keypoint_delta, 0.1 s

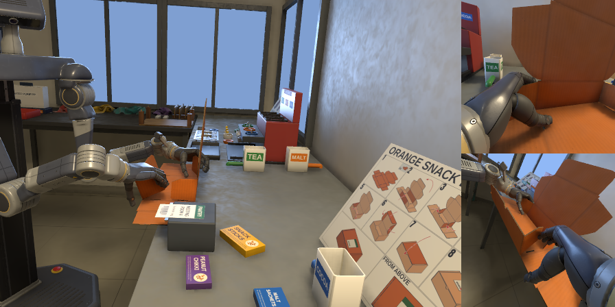R -235 385 950, 17 91 39, 61 -40 68, 88, tips 15 -5 124, 20 99 125, 4 99 125, -12 99 122, -28 99 105. L -106 391 1220, 37 53 -76, -89 45 -12, 51, tips 19 -3 125, 26 -66 125, 4 -71 125, -12 -73 122, -27 -78 109. Base. Camera 1204, 1 25 97, 100 -6 0

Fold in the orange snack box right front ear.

R482498530487501486498511495t500500500i501501500m500500500r500499500l500500500 L500505499503500500495504499t494500499i499503499m500500500r500500500l500500500 B500500500
